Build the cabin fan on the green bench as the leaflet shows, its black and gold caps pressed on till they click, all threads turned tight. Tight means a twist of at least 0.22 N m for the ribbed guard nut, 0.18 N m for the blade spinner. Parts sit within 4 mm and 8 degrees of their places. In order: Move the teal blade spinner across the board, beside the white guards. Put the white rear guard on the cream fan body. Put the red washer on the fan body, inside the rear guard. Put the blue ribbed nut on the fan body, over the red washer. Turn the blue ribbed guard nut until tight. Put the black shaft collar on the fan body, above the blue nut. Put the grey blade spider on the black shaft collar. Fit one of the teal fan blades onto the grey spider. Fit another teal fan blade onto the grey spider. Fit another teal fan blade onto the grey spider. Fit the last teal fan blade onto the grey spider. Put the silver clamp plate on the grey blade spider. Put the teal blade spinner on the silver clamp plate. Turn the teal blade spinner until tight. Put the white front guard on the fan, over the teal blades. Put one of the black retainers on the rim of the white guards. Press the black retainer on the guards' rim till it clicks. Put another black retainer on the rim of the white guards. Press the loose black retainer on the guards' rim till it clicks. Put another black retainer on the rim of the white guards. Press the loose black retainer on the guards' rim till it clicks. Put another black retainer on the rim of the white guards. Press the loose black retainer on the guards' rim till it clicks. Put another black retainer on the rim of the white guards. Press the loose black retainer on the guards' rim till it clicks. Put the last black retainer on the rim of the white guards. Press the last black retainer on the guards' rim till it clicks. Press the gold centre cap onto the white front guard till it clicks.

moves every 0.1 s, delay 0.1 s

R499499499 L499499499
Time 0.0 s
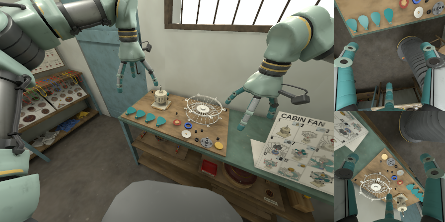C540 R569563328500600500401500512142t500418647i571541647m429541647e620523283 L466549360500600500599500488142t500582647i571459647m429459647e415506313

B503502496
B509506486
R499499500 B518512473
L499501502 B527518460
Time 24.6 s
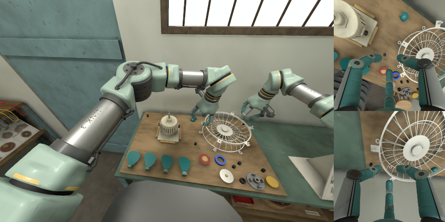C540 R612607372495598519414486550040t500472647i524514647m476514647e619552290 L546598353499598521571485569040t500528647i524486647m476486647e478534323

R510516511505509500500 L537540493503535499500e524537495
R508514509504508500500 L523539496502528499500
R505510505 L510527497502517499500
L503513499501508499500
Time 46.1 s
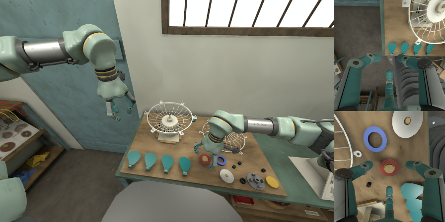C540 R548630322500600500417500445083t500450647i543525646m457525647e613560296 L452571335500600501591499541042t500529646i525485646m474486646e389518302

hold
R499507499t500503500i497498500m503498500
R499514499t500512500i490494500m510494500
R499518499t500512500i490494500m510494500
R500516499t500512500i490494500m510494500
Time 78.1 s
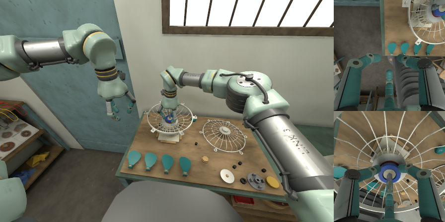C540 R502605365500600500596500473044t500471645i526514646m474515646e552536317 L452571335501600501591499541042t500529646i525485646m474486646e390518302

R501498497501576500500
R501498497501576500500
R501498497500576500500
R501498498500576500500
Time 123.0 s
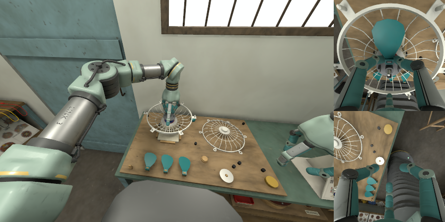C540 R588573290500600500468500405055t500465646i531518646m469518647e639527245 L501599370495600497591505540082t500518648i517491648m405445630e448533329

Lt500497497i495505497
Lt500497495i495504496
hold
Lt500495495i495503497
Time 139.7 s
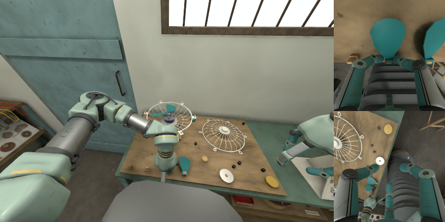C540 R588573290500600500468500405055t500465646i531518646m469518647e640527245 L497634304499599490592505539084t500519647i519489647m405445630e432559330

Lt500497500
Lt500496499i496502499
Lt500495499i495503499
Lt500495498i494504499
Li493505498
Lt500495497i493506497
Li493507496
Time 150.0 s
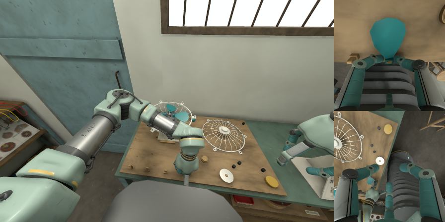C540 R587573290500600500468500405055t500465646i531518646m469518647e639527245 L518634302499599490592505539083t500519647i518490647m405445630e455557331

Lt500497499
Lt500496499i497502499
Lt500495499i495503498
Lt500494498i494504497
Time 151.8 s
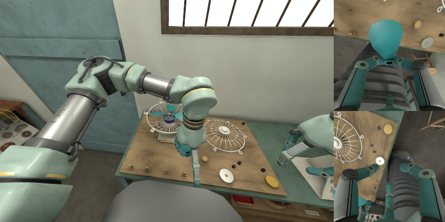C540 R587573290500600500468500405055t500465646i531518646m469518647e639527245 L517590304502600491579504561080t500517646i514490647m405445630e449530329

L494452517502450501500
L492459522502450501500
L491466527501450501500
L489475532501450501500
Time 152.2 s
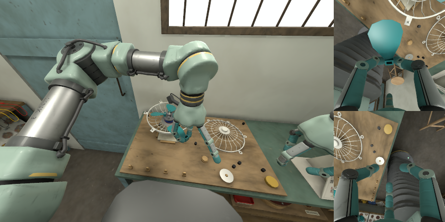C540 R588573290500600500468500405055t500465646i531518646m469518647e639527245 L515573312505600495524503597080t500517646i514490647m405445630e443519325

L488484536501450501500e487498499
L487493538501450502500
L487501538501449502500
L488507538500449502500
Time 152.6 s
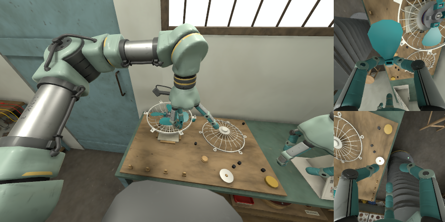C540 R588573290500600500468500405055t500465646i531518646m469518647e640527245 L511570325505600499466503594080t500517646i514490647m405445630e438519325

L488511538500449502500
L488515537500450502500
L488517536500450502500
L488520537500450502500
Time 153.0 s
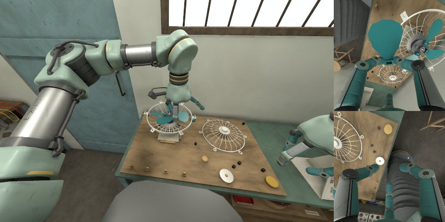C540 R588573290500600500468500405055t500465646i531518646m469518647e639527245 L508574336503600501423502564080t500517646i514490647m405445630e437521326

L488522537500450502500
L487526538499450502500
L487529539499450501500
L487531538499452501500
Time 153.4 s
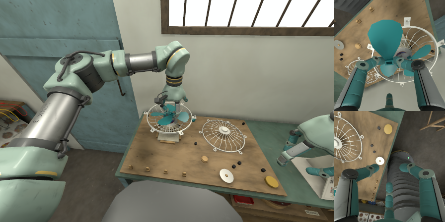C540 R588573290500600500468500405055t500465646i531518646m469518647e640527245 L503584351500600500400500502080t500517646i514490647m405445630e437530328

L488531535500458501500
L491525526500469501500
L494515514500482500500
hold
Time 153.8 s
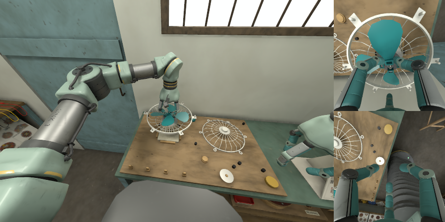C540 R588573290500600500468500405055t500465646i531518646m469518647e640527244 L500593361499600498407498462080t500517646i514490647m405445630e438537329

hold
hold
hold
L499499499500501500500
L500499500499506499500
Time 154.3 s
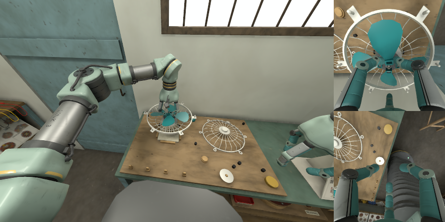C540 R588573290500600500468500405055t500465646i531518646m469518647e640527245 L500593361499600499408499460080t500517646i514490647m405445630e437538330

L500499500498511497500
L500501500498510497500
L499503499
L499504498
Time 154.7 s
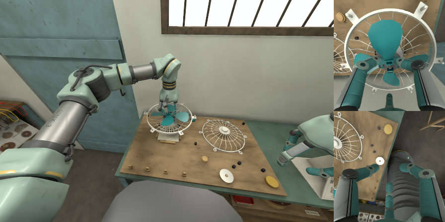C540 R588573290500600500468500405055t500465646i531518646m469518647e640527245 L500594362501600497405500470080t500517646i514490647m405445630e437538330

L499505498
L499505498
L499505499
L498505499
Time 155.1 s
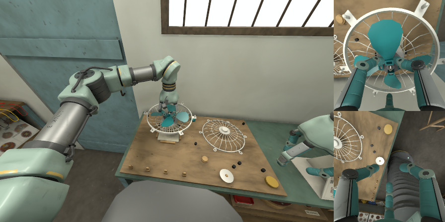C540 R588573290500600500468500405055t500465646i531518646m469518647e640527245 L501596361502600496404501470080t500517646i514490647m405445630e437540330

L498505499
L498505498
L499505498
hold
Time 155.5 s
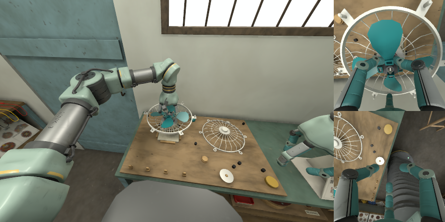C540 R588573290500600500468500405055t500465646i531518646m469518647e640527245 L500598361502600496405501470080t500517646i514490647m405445630e437541330

L499501499
hold
hold
hold
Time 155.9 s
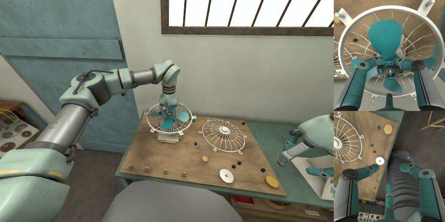C540 R588573290500600500468500405055t500465646i531518646m469518647e640527245 L500599361502600496405501470080t500517646i514490647m405445630e437542330

hold
Lt500505500i504498500
Lt500506498i505497499
Lt500506498i505497499
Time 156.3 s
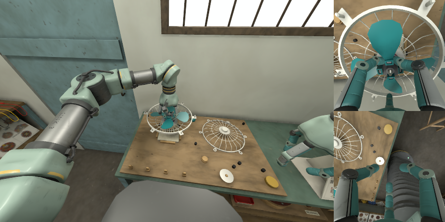C540 R588573290500600500468500405055t500465646i531518646m469518647e640527245 L500599361502600496405501470082t500519646i515489647m405445630e437542330

Lt500507498i505497499
Lt500512501i507497500
Lt500510502i509497501
Li509497501
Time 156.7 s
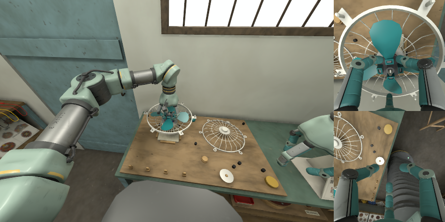C540 R588573290500600500468500405055t500465646i531518646m469518647e640527245 L500599361502600496405501470094t500530645i522486646m405445630e437541330

hold
hold
hold
R493511503t500495501i504502500m496502500 L498486498
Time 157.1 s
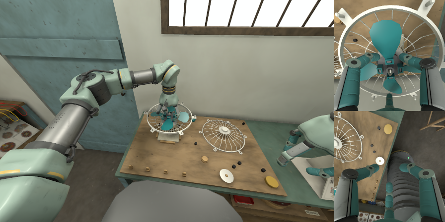C540 R588573290500600500468500405055t500465646i531518646m469518647e640527245 L500599361502600496405501470102t500534646i529483646m405445630e437541330

R487525507t500487501i511507500m489507500 L495475496
R481541511500499500500t500485500i513508500m487508500 L482469488
R478551513m490506500 L467474479
R476557513500498500500 L454478471501501500500
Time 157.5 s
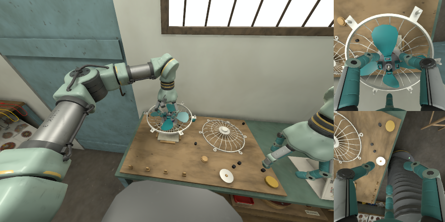C540 R584583293500600500468500405079t500452647i541524647m459524647e639528249 L497592359502600497405501470102t500534646i529483646m405445630e435538329

R475559513 L448481467501501501500
R476559513e491520538 L446483465501501501500
R477559513501498501500e487522539 L445484464
R478560512e487525538 L445485463
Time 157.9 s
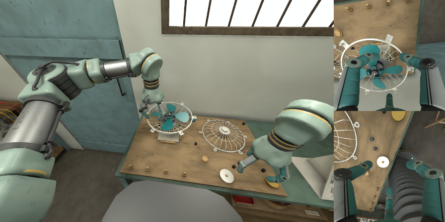C540 R575606298501600499470500405085t500449646i544526646m456525647e635536265 L479585347501600499404501471102t500534646i529483646m405445630e412533323

R479558512 L445485463500501501500
R482553510 L445486464501501501500
R486544508501499500500 L445486464
R492528504 L445487464
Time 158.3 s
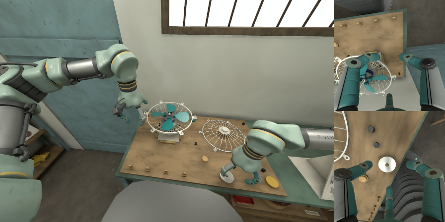C540 R569625302500600499471500404086t500449646i544526646m456525647e631546276 L460581335501600500404501472102t500534646i529483646m405445630e394531312

R496512501 L446489464
L452493468500501501500
L461496474
R500499499 L476499483
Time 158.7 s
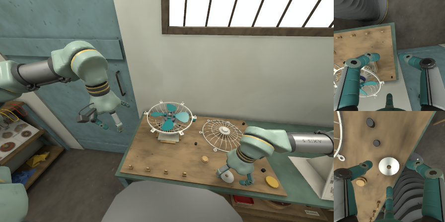C540 R568628303500600500472500404086t500449646i544526646m456525647e630548278 L444578324500600500404500473102t500534646i529483646m405445630e379532299

hold
hold
L500499499
hold
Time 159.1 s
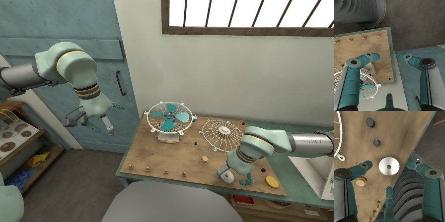C540 R568629303500600500472500404086t500449646i544526646m456525647e630548278 L441578322500600500404500473102t500534646i529483646m405445630e377533296

hold
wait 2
R501499499
hold
L501499498
